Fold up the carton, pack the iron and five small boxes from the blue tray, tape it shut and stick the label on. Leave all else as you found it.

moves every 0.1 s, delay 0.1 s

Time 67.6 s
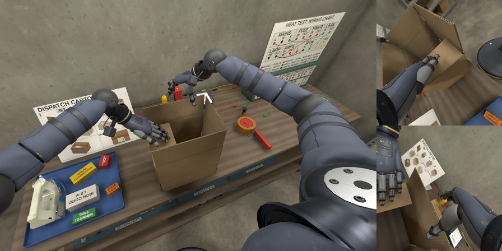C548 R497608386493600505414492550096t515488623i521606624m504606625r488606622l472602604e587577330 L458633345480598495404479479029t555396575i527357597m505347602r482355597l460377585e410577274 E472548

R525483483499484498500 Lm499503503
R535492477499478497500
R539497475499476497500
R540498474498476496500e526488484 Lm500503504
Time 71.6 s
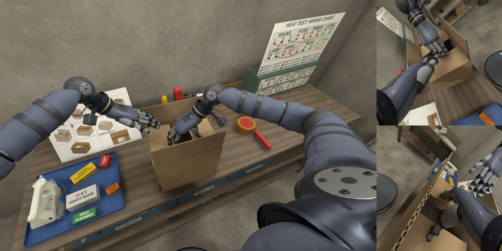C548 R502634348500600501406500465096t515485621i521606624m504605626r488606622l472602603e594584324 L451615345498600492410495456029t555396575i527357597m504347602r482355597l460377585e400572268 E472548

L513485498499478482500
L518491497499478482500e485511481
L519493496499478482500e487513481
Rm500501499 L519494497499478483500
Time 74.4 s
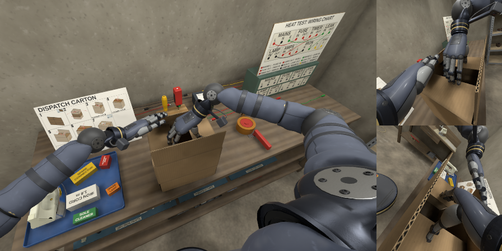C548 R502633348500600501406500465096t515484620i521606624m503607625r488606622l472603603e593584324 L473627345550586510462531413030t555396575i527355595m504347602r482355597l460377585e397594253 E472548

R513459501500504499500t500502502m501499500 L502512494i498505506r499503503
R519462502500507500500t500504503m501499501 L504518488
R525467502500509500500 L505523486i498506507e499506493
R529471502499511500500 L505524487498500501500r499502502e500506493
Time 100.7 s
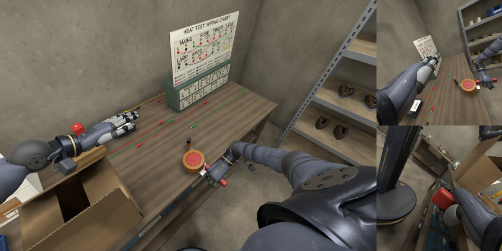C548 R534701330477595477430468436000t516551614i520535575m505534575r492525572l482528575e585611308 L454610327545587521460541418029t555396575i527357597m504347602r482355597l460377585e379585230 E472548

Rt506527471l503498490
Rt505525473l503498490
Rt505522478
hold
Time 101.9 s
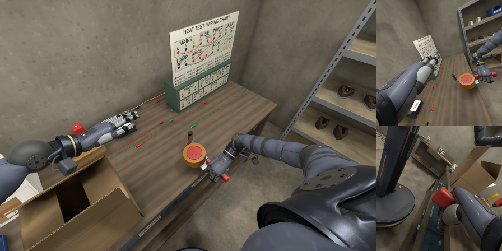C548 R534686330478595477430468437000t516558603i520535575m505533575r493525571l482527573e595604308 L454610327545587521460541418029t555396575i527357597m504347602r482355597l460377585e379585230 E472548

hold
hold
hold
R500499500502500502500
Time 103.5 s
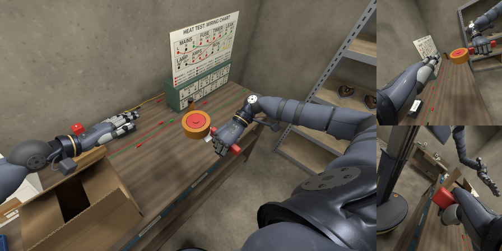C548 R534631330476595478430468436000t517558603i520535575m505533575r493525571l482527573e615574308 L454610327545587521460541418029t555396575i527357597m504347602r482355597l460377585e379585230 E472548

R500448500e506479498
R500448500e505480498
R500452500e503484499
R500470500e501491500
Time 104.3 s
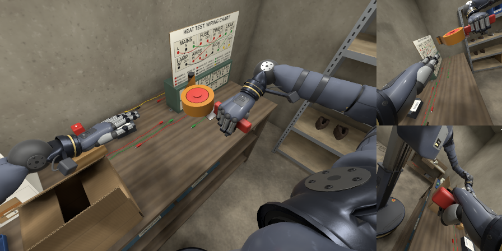C548 R534603330476595478430468436000t517558603i520535575m505533575r493525571l482527573e618562307 L454610327545587521460541418029t555396575i527357597m504347602r482355597l460377585e379585230 E472548

hold
hold
R499499499 L500499499
L500499499
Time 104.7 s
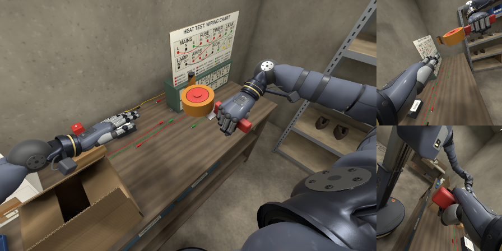C548 R534603330476595478430467436000t517558603i520535575m505533575r493525571l482527573e618562307 L454610327545587521460541418029t555396575i527357597m504347602r482355597l460377585e379585230 E472548

hold
hold
hold
B500500494
B500500484
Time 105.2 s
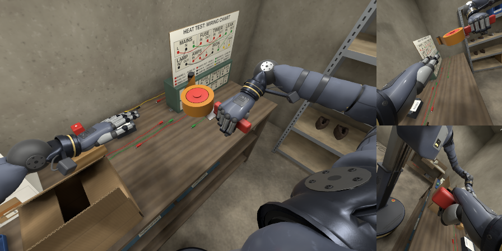C548 R534603330476595478430467436000t517558603i520535575m505533575r493525571l482527573e618562307 L454610327545587521460541418029t555396575i527357597m504347602r482355597l460377585e379585230 E472548

B500500471
R502499500 B500500460
B500500450
B500500442
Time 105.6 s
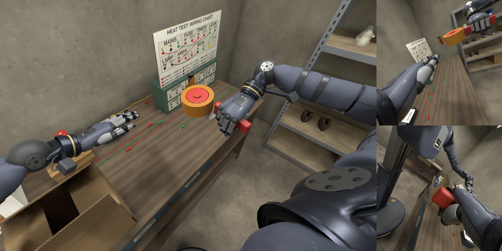C548 R534604330477595478430468436000t517558603i520535575m505533575r493525571l482527573e617562309 L454610327545587521460541418029t555396575i527357597m504347602r482355597l460377585e379585228 E472548

R501498499 L502500499 B500500435
B500500430
L501499499 B500500427
B500500425
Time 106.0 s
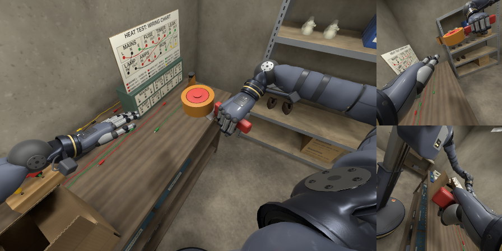C548 R534603330476595478430468436000t517558603i520535575m505533575r493525571l482527573e618562307 L454610327545587521460541418029t555396575i527357597m504347602r482355597l460377585e379585230 E472548

B500500424
B500500425
R500499499 B500500429
B500500435
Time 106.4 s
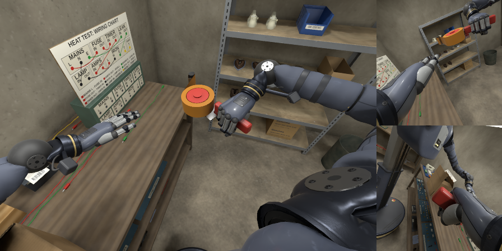C548 R534604330476595478430467436000t517558603i520535575m505533575r493525571l482527573e616562310 L454610327545587521460540418029t555396575i527357597m504347602r482355597l460377585e379585227 E472548

L499500499 B500500442
B500500450
B500500459
R499498500 B500500470
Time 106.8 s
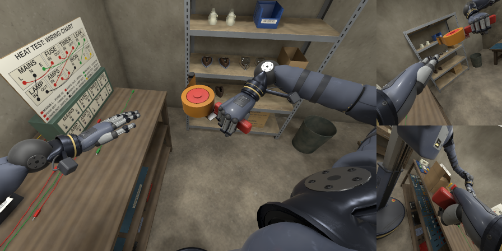C548 R534604330476595478430467436000t517558603i520535575m505533575r493525571l482527573e617562309 L454610327545587521460540418029t555396575i527357597m504347602r482355597l460377585e379585228 E472548

R498498500 L498500499 B500500482
hold
B496500502
L498499498 B488500507
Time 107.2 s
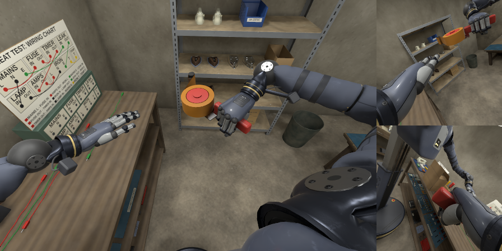C548 R534604330476595478430467436000t517558603i520535575m505533575r493525571l482527573e618562307 L454610327544587521460540418029t555396575i527357597m504347602r482355597l460377585e379585230 E472548

B479500513
B471499518
B464499523
R500497497 B457499525
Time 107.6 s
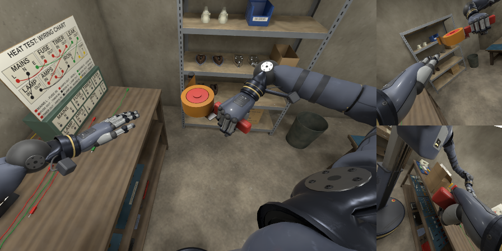C548 R534604330476594477430467436000t517558603i520535575m505533575r493525571l482527573e618562307 L454610326545587521460540418029t555396575i527357597m504347602r482355597l460377585e378585232 E472548

B451499529
B446498533
B441498537
B436498538
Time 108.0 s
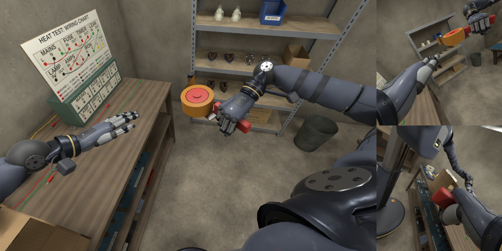C548 R534604330476594477430467436000t517558603i520535575m505533575r493525571l482527573e618563308 L454610326545587521460540418029t555396575i527357597m504347602r482355597l460377585e378585234 E472548

R501498498503500501500 B433498539
R501498498 L501499498 B432497541
B432497542
B432497541
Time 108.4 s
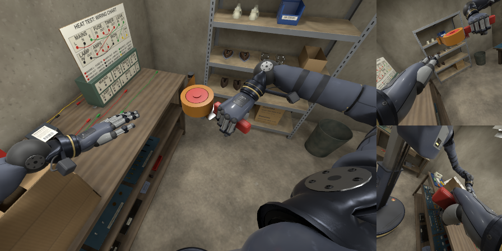C548 R534604330476595479430468436000t517558603i520535575m505533575r493525571l482527573e618562309 L454610327545587521460541418029t555396575i527357597m504347602r482355597l460377585e378585236 E472548

B433497539
B435498538
B438498535
B443498535
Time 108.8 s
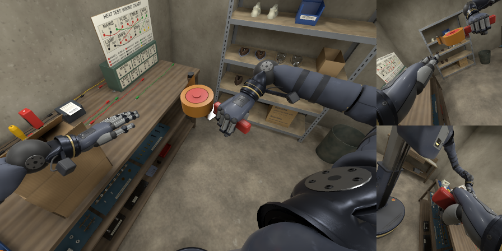C548 R534604330476595479430468436000t517558603i520535575m505533575r493525571l482527573e618562308 L454610327545587521460541418029t555396575i527357597m504347602r482355597l460377585e379585230 E472548

R500499501501500501500 B448498532
B454498527
B461499522
B469499517
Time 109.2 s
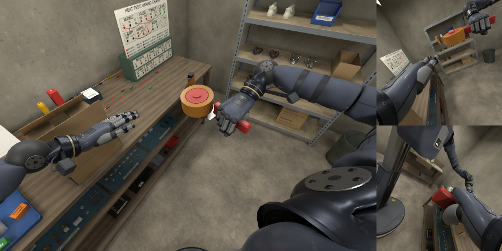C548 R534604330476595478430468436000t517558603i520535575m505533575r493525571l482527573e618563309 L453610327545587521460541418029t555396575i527357597m504347602r482355597l460377585e378585234 E472548

R501499502 L501501502 B476499514
B484499510
B493499504
B503500505
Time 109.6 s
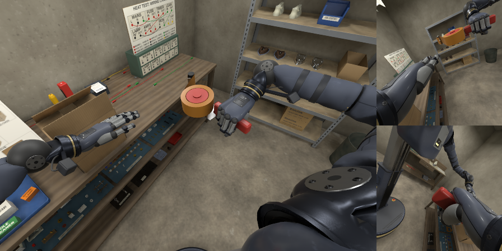C548 R534603330476595478430468436000t517558603i520535575m505533575r493525571l482527573e618562308 L454610327545587521460541418029t555396575i527357597m504347602r482355597l460377585e379585231 E472548

B513500515
B525500530
R496499503 L496501502 B536501544
B545502556
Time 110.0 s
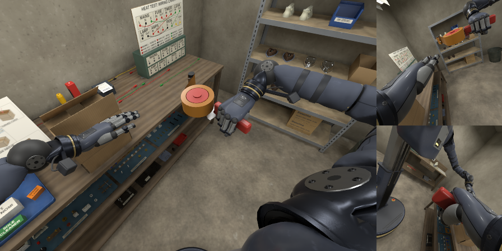C548 R534603330476595479430468436000t517558603i520535575m505533575r493525571l482527573e619562304 L453609327544587521460541418029t555396575i527357597m504347602r482355597l460377585e379585231 E472548

R494499503 B553503563
B559504567
L498500499 B562504571
B564505572
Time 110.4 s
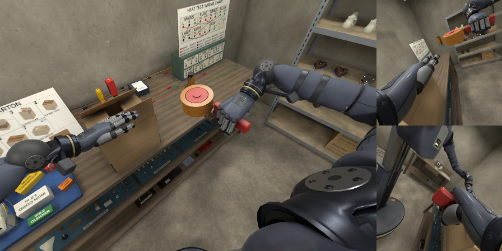C548 R534604330476595478430468436000t517558603i520535575m505533575r493525571l482527573e622563301 L453610326544587521460540418029t555396575i527357597m504347602r482355597l460377585e381585230 E472548

B563505571
B560504566
B555504559
B547503552
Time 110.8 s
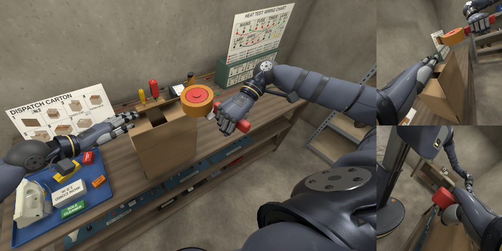C548 R534604330476595478430468436000t517558603i520535575m505533575r493525571l482527573e622563301 L453610326545587521460540418029t555396575i527357597m504347602r482355597l460377585e381585229 E472548

B538502541
L503498496 B528502529
B517501517
R504498496 L504498497
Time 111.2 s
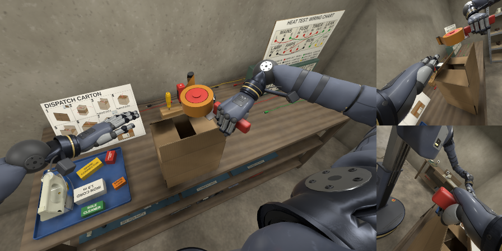C548 R534604330477595478430468436000t517558603i520535575m505533575r493525571l482527573e620563305 L454610326545587521460540418029t555396575i527357597m504347602r482355597l460377585e380585229 E472548

hold
L503498497
hold
hold
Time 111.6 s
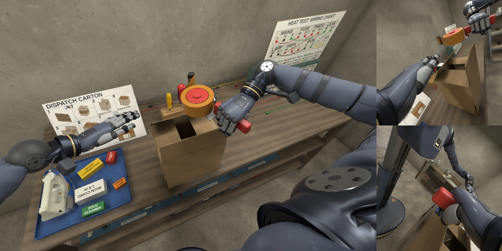C548 R534604330476595478430468436000t517558603i520535575m505533575r493525571l482527573e617562308 L453610327544587521460541418029t555396575i527357597m504347602r482355597l460377585e378585231 E472548

hold
hold
hold
hold
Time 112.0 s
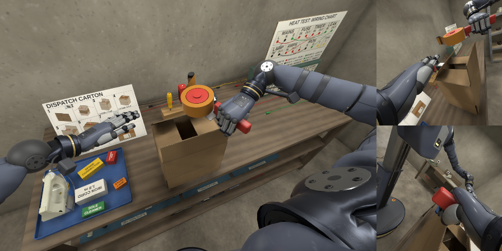C548 R534604330477595478430468436000t517558603i520535575m505533575r493525571l482527573e619562307 L454610326545587521460541418029t555396575i527357597m504347602r482355597l460377585e380585230 E472548

hold
Re499507499
R499499500e499513498
Re498520498
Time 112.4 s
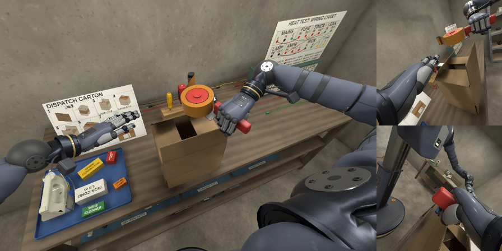C548 R534604330477595478430468436000t517558603i520535575m505533575r493525571l482527573e618562307 L454610326545587521460541418029t555396575i527357597m504347602r482355597l460377585e379585230 E472548

Re498518498
Re496522498
Re493534497
Re490547495
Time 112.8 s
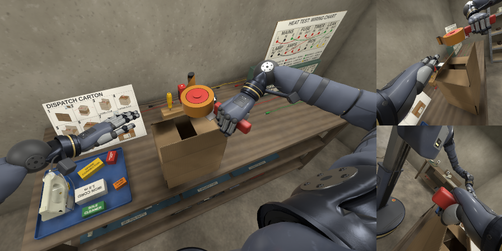C548 R534604330477595478430468436000t517558603i520535575m505533575r493525571l482527573e618566307 L454610327545587521460541418029t555396575i527357597m504347602r482355597l460377585e379585230 E472548

Re485562493
R500499502501504501500e486548492
R491497507500514502500
R482496511499524503500
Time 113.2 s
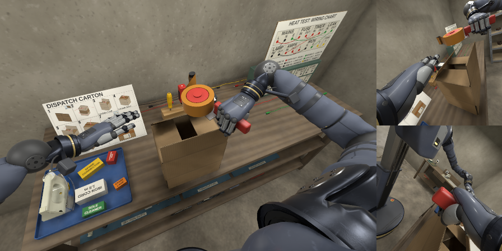C548 R533604330475594479427467440000t517558603i520535575m505533575r493525571l482527573e613584304 L454610326545587521460541418029t555396575i527357597m504347602r482355597l460377585e379585230 E472548

R478495512498528503500
R478494512498528504500 L504500500501499501500
R480495513499527504500 L521503504506497503500
R482495513499525504500 L539506507511496504500e522534513
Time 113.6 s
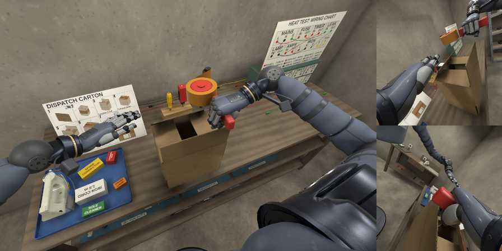C548 R524602336465593486411462476000t517558603i520535575m505533575r493525571l482527573e616586300 L455610327543587523460541418029t555396575i527357597m504347602r482355597l460377585e380585230 E472548

R486495514498526505500 L550506509514494505500e537553515
R490494516497527505500 L553506511515493506500e548557515
R495493518495528506500 L555505511516492507500e557554514
R499492520494528507500 L555506511516492507500
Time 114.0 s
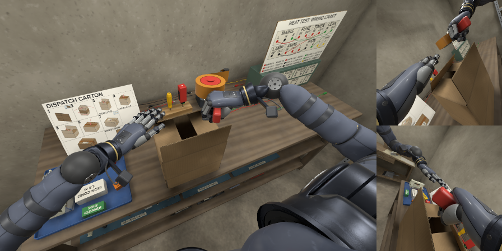C548 R517600343456590495411457515000t517558603i520535575m505533575r493525571l482527573e618587295 L477613332533583544463555425029t555396575i527357597m504347602r482355597l460377585e394604237 E472548

R507492521493527508500 L550509511515493506500
R514491524492526508500 L544513511513494506500e554530501
R522491526490524509500 L531516510509496504500e538519499
R528491528490523511500 L516519509505498502500e523511496
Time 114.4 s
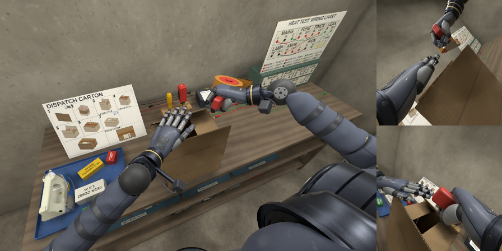C548 R521597354444583502431453555000t517558603i520535575m505533575r493525571l482527573e620589289 L497617338521575563465566433029t555396575i527357597m504347602r482355597l460377585e420622240 E472548

R532492529489523511500 L505521508e513507496
R533491529489523511500 L501519507
R534491528489522512500 L498514510499500500500
R534490529489522512500 L495513515497500499500
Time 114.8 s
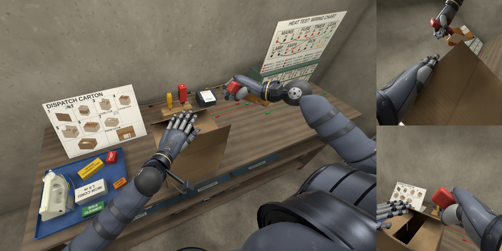C548 R535593368431571508465456583000t517558603i520535575m505533575r493525571l482527573e620593282 L500624343520573565465567435029t555396574i527357597m504347602r482355597l460377585e427625239 E472548

R533492530488522511500 L493516519495500498500
R532494530489522512500 L492520521494499498500t501501501
R529495529490523513500 L492523521493499497500t502501501
R527495527491523513500 L493527518491499496500t502502502
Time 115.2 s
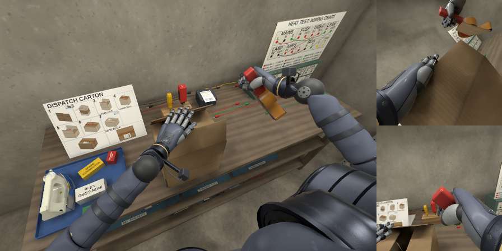C548 R550590381421558521504470595000t517558603i520535575m505533575r493525571l482527573e620595279 L497627350522578559466563430028t554395573i527357597m504347602r482355597l460377585e425621247 E472548

R524495524492523513500 L494527513491499497500
R522496522493523513500 L493524507491499499500t502502502
R519496520494524513500 L492523502493499503500
R517497519495524513500 L490529499494499506500
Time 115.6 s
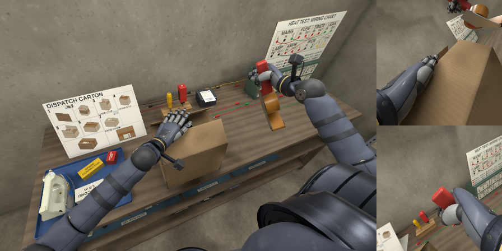C548 R560587391421543543542487590000t517558603i520535575m505533575r493525571l482527573e616601279 L495634354525584548468554422029t554395573i528355595m504347602r482355597l461376583e423616252 E472548

R514499519495524514500e470526514 L490531500495499506500t504503503l499502502
R512499520496525514500 L492527502496499503500i497503504
R511500518496525513500 L495526501i495504505
R511501515497525513500 L495527499t500500501
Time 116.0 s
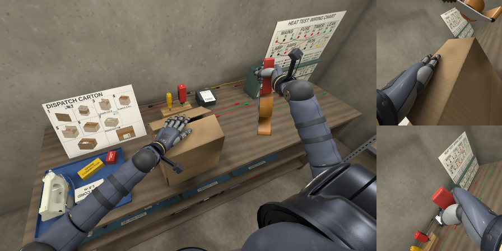C548 R568586400433529568573506568000t517558603i520535575m505533575r492525571l482527572e602614284 L492643354519587545464549420033t558398576i531353592m504346601r482355597l460378585e422616252 E472548

R511504514497526512500e458517521 L495526499i494505506
R511508513497526511500 L495526500i493505507m500502502
R511513511498526510500 L495522500t500501501i493506507m500502502
R511518509498527510500e453510515 Lt500501501i496506507m500502502
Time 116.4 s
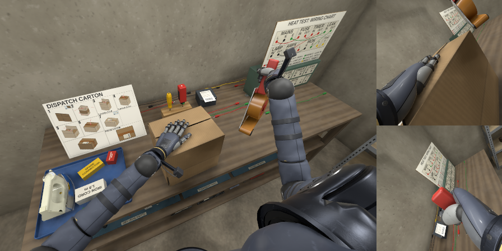C548 R575589407459520589590524536000t517558603i520535575m505533575r492525571l482527572e583623292 L492650354520587545465549420031t556397575i526355595m505346601r483355597l460377585e424618251 E472548

R511522506499528508500e456507513 Li497506506
R511526505499528507500e465503511 Lt502501500i498505506m499502502
R507519504499520505500 Lt501500500m499502503
hold
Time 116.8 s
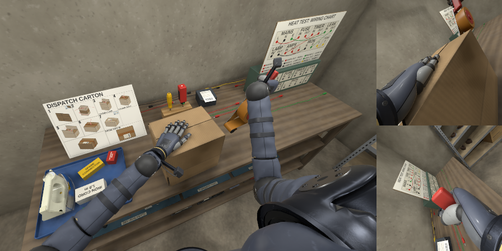C548 R582599409495517598593536498000t517558603i520535575m505533575r492525571l482527572e565627296 L493650354520588544465548420029t555397575i525357597m505347602r483355597l460378585e424618251 E472548

Lm499501502
R499500501498500500500 Li499504504m499501501
R499500501497500500500 Lt500501500i500503503m499500500
Li501503503
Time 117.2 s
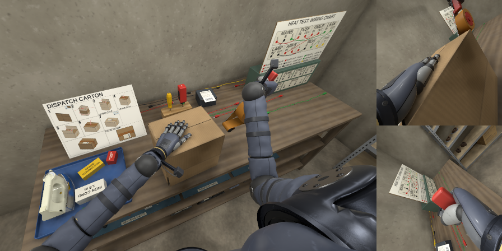C548 R583600409499518598593536495000t517558603i520535575m505533575r492525571l482527572e562627297 L492650354520588544465548420029t557396574i524358598m504347603r483355597l460378585e424618251 E472548

R498498502498500500500e501502505 L496511500t500500501e499504500
Re501506507 Lt500500501i500502502m501500500e497507501
Re500508508 Lt501500501e498511501
Re500509509 L496511501m501500499e498513501
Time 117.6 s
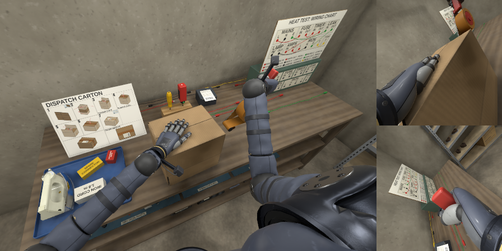C548 R583597409499519598593536494000t517558603i520535575m505533575r492525571l482527572e562625299 L492647354520588544465548419029t556396574i526357598m504347602r483355597l460378585e423616252 E472548

Re500511510 Li500502502m500500499e497514502
Re500512511 Le496515502
Re500512512 Li501502502e496515503
Re500512512 Lm500500501e496515503
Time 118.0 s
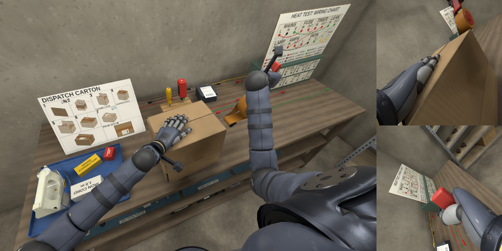C548 R583589409499519598593536494000t517558603i520535575m505533575r492525571l482527572e563623302 L492640354520588544465548419030t557396574i526357597m504347601r483355597l460378585e421614253 E472548

Re499512512 Lt498500501e496515503
R500500501e499511512 Le497515503
Re500509510 Li501503503e497513502
Re500507509 Lm500500499e498511501
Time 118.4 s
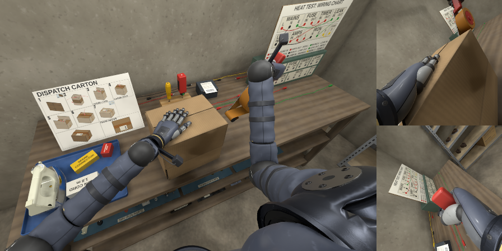C548 R583581409499519598593536494000t517558603i520535575m505533575r492525571l482527572e562620307 L492632354520588544465548419030t556396574i526357596m504346602r483355597l460378585e419611255 E472548

R499500501e499505507 L497512500e499509500
R499501501e500504505 Li501503504m500501500e499507499
Lt499500500m500500501
Lm500500501
